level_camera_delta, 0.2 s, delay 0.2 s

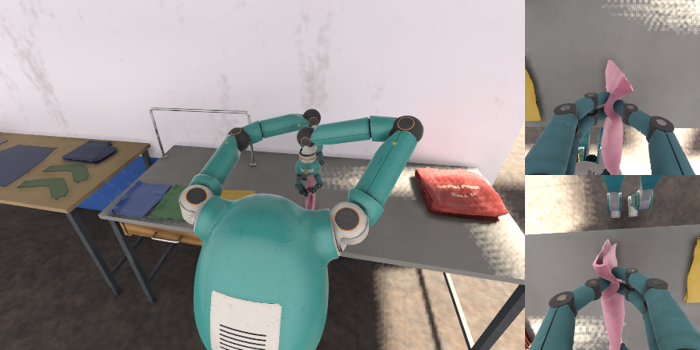R 140 657 855, 5 100 -1, -97 5 25, 0, tips 0 -11 144, 12 7 146, -12 7 146. L 180 657 1019, 5 100 -1, 97 -5 -24, 1, tips 0 9 143, 12 -9 146, -12 -10 146. Base. Camera 1683, -3 55 83, 100 6 0

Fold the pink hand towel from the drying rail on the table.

R465544507497500485499t500508497i500491496m500491496 L465545512497500485499t500491496i500507497m500508497 B500500500
